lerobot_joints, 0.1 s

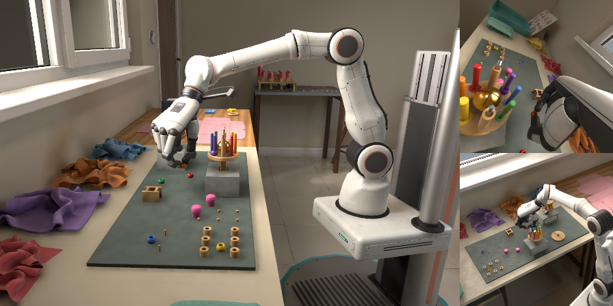R joints 14 14 92 19 67 -92, 657 -15 71, 1 0 -100, 72 69 1, 2, tips 24 49 155, 26 81 156, 9 63 91, -14 59 82, -31 59 74. Torso joints 244. Base. Camera 745 937 410, -23 -93 -30, -97 23 1
{"j1.pos": 13.6, "j2.pos": 13.7, "j3.pos": 92.5, "j4.pos": 18.8, "j5.pos": 67.4, "j6.pos": -91.7, "grip.pos": 1, "thumb_x.pos": 24.4, "thumb_y.pos": 48.7, "thumb_z.pos": 154.8, "index_x.pos": 26.2, "index_y.pos": 81.1, "index_z.pos": 156.5, "middle_x.pos": 9.3, "middle_y.pos": 62.8, "middle_z.pos": 91.5, "ring_x.pos": -14.3, "ring_y.pos": 59.1, "ring_z.pos": 82.3, "little_x.pos": -30.7, "little_y.pos": 58.6, "little_z.pos": 74.4, "t1.pos": 244.2, "forward.pos": 0.0, "left.pos": 0.0, "turn_left.pos": 0.0}

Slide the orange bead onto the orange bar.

{"j1.pos": 12.6, "j2.pos": 9.4, "j3.pos": 92.3, "j4.pos": 15.1, "j5.pos": 66.5, "j6.pos": -80.9, "grip.pos": 0, "thumb_x.pos": 25.3, "thumb_y.pos": 53.3, "thumb_z.pos": 153.2, "index_x.pos": 26.2, "index_y.pos": 77.1, "index_z.pos": 155.5, "middle_x.pos": 9.3, "middle_y.pos": 62.4, "middle_z.pos": 92.1, "ring_x.pos": -14.4, "ring_y.pos": 59.7, "ring_z.pos": 81.8, "little_x.pos": -30.0, "little_y.pos": 58.4, "little_z.pos": 74.6, "t1.pos": 244.2, "forward.pos": 0.2, "left.pos": 0.0, "turn_left.pos": 0.0}
